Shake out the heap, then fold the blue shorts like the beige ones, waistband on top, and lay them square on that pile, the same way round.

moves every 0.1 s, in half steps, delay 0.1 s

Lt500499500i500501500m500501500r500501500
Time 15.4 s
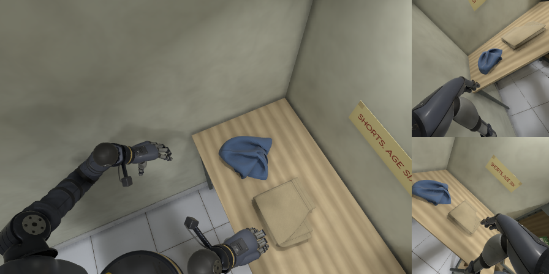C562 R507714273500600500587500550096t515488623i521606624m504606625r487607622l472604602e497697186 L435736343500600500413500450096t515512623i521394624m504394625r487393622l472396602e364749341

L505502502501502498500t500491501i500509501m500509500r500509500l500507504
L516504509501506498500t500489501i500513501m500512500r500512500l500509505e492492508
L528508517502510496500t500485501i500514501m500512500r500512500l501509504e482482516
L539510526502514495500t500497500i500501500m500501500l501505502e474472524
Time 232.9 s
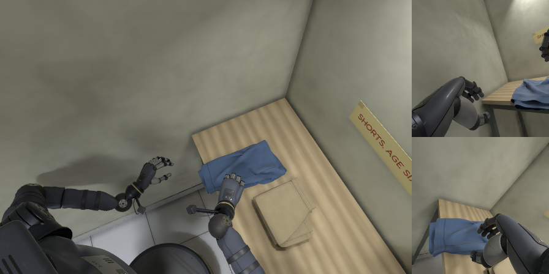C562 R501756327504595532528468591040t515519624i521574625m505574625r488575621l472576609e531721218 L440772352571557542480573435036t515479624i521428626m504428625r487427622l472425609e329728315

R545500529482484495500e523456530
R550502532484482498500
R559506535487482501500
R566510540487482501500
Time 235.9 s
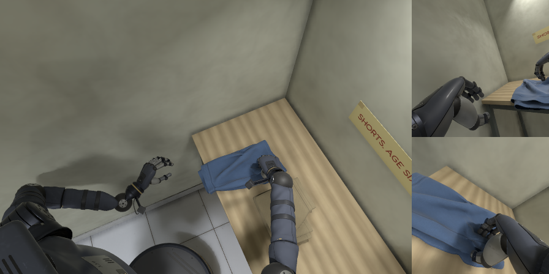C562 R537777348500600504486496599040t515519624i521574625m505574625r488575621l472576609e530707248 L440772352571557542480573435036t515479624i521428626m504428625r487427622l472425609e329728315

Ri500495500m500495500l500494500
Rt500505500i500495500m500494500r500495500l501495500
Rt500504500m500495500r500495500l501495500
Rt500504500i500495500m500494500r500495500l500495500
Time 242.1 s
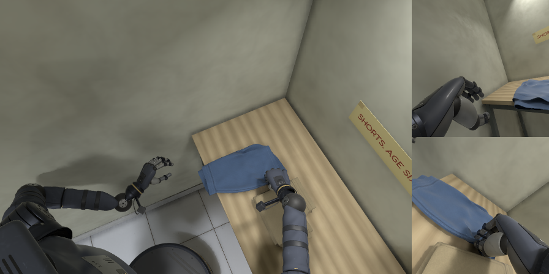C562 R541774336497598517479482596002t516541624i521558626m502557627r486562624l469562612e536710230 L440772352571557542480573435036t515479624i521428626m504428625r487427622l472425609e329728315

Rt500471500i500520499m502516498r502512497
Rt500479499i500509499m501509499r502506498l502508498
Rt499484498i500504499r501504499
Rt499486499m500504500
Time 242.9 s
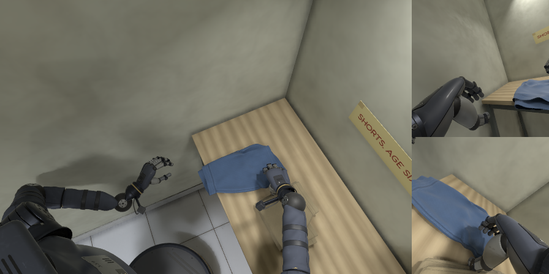C562 R541774337497598517479482596066t515505623i521586625m504586626r488586622l472588609e536710231 L439772353571557542480573435036t515479624i521428626m504428625r487427622l472425609e329728315

R503496494t499496500
R504484490t499497500
R503466486499506501500
R498454480497514500500t499500500
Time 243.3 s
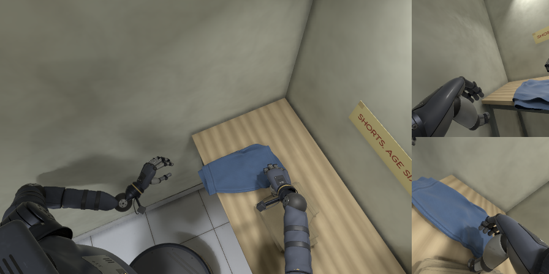C562 R542772335497598517480483596068t515503623i521586625m504586626r488586622l472588609e537708230 L440772353571557542480573435036t515479624i521428626m504428625r487427622l472425609e329729315

R488448476496520498500t500503501
R478452471496522498500t501505501
R469462474499524501500t501505501
R464474477501524501500
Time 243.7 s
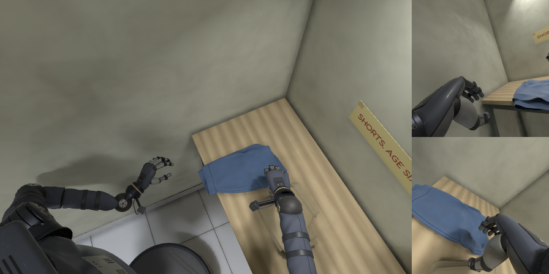C562 R539761330500599515494485599065t515505624i521586625m504586626r488586622l472588609e542701222 L440772352571557542480573435036t515479624i521428626m504428625r487427622l472425609e329729315

R457482475503524500500t500502500
R453482473504524502500
R448484472506526500500
R447488470504526499500
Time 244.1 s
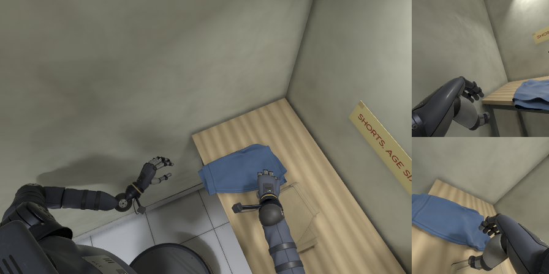C562 R529757325502598517512482598063t515508624i521586625m504586626r488586622l472588609e542703215 L440772352571557542480573435036t515479624i521428626m504428625r487427622l472425609e329729315

R447492470503522500500
R453496473503518500500
R461498479503514500500
R472500485503510500500e494508500
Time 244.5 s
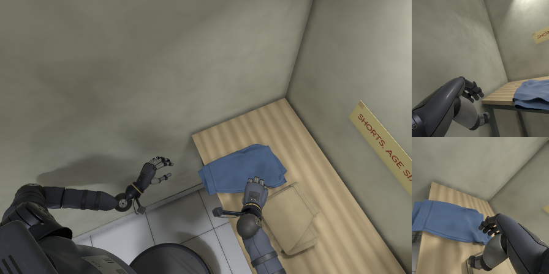C562 R519755319506598520527479594063t515508624i521586625m504586626r488586622l472588609e539709211 L440772352571557542480573435036t515479624i521428626m504428625r487427622l472425609e329729315

R485500493e499502501
hold
hold
hold
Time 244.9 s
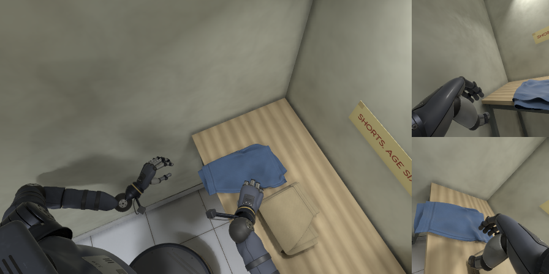C562 R516755317506598521530478593063t515508624i521586625m504586626r488586622l472588609e539710210 L440772352571557542480573435036t515479624i521428626m504428625r487427622l472425609e329729315

R487502498501504499500t500496500i500504501m500504500r500504500l500504499 L497504497499500501500
R472506499503506497500t500488500i500511501m500512500r500513500l500510496 L494510497498500504500
R452514499507510496500t500484500i500516500m500516500r500513500l500513494 L492516494498500504500
R436518497510514496500r500511499 L487520493497502506500
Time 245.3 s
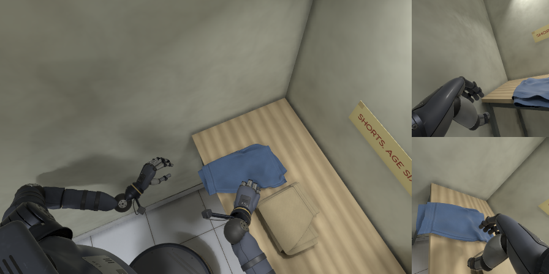C562 R512756317508597522533477592077t515501625i521593626m504593626r488594622l472594607e537712211 L439773352570558542479572434036t515479624i521428626m504428625r487427622l472425609e328728315

R427520495511518495500r500507499 L486524491497502508500
R424520498514518492500r500504500l500501500 L485528490497502508500
R429522501514520492500t500499500l500499501 L483530488497502508500
R439522503516520493500l500499501e444554523 L483530488496502510500
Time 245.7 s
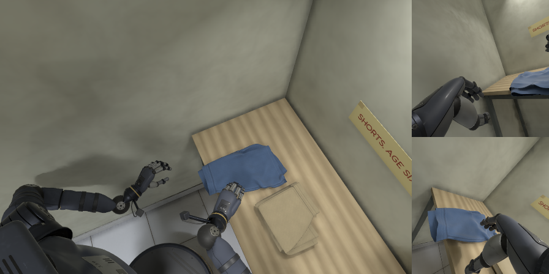C562 R497760317516594530543466584096t515492624i521603625m504602626r488603621l472602604e528725215 L436779350567563539474570433036t515479624i521428626m504428625r487427622l472425609e327728314

R452520505520514495500l500501500 L483530488496502510500
R463518505523508498500 L485530490497502508500
R470518504525504501500 L485530490497502508500
R472516505528504501500 L485530487496504510500
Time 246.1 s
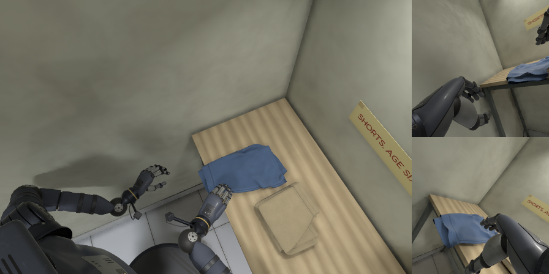C562 R488764318521588542549453574096t515491624i521603625m504602626r488603622l472601604e518735217 L432786347563568536468566432036t515479624i521428626m504428625r487427622l472425609e326727313

R473516504528502501500 L483530488496504510500
R476516504527502499500 L485528490497502508500
R479516504527502499500 L485530490497502508500
R479516504528502501500e477516497 L483530488496502510500
